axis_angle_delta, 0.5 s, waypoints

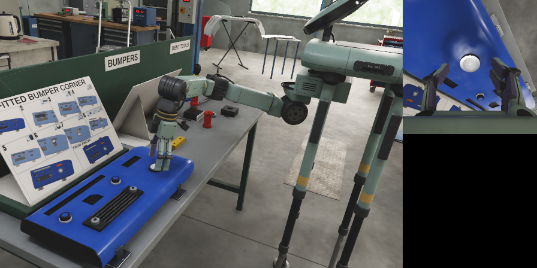R 559 574 108, 11 14 -98, -76 64 0, 86. Base. Camera 93 1377 626, 34 -85 -41, -91 -40 9

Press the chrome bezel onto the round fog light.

position: 1.1 -14.6 5.5; rotation: 0.39 0.00 -0.92 33.8; gripper: 8.5
base: 0.0 0.0 0.0
